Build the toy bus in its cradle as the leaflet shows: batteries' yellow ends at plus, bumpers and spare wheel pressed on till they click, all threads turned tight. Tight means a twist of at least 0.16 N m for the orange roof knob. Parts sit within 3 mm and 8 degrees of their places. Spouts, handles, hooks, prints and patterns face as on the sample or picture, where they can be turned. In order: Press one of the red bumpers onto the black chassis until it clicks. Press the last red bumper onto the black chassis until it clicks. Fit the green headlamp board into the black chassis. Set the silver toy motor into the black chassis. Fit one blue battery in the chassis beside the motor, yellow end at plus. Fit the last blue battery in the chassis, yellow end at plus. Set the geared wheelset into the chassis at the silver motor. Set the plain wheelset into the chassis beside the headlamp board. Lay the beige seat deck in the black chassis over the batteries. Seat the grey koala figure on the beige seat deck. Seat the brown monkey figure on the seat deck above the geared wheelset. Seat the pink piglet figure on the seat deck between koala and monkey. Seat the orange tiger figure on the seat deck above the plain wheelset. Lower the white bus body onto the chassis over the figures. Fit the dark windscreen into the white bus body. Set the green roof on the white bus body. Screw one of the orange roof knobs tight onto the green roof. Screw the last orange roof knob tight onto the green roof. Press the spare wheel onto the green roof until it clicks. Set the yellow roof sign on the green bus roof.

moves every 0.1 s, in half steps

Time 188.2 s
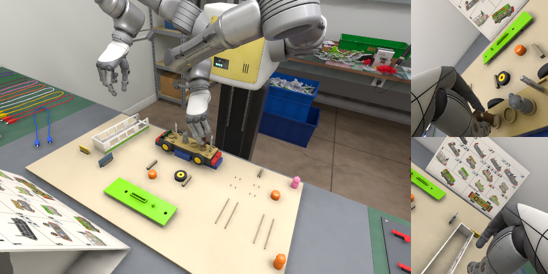C537 R432580419500600500454500411014t515530634i516572635m507547580r489543571e396496507 L504603387533594487519507598006t516466634i517436635m507451568r489454561e540507367

hold
hold
L504498500
hold
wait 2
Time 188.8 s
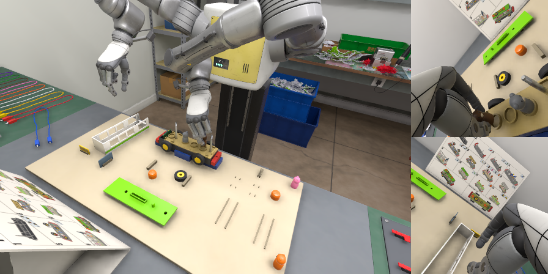C537 R432580419500600500454500411014t515530634i516572635m507547580r489543571e396496507 L504603387533594487519507598006t516466634i517436635m507451568r489454561e540507367

L504502502500496502500
L504506502498492502500
L504510502
L502512502
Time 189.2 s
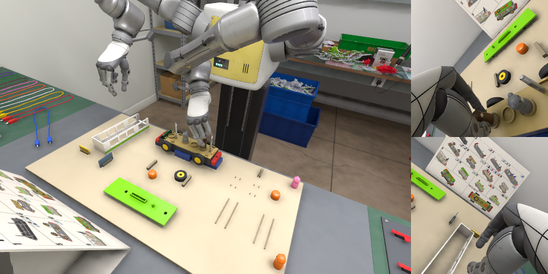C537 R432580419500600500454500411014t515530634i516572635m507547580r489543571e396496507 L505604387532594487515508598006t516466634i517436635m507451568r489454561e539509367

L502512502
L502512500
L504508500
hold
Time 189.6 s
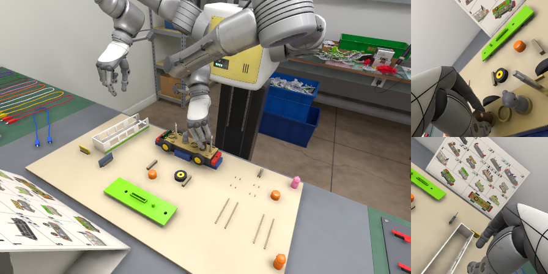C537 R432580419500600500454500411014t515530634i516572635m507547580r489543571e396496507 L505607387532594487515508598006t516466634i517436635m507451568r489454561e538511367

L502500502
hold
hold
hold
Lt501494499i500505499
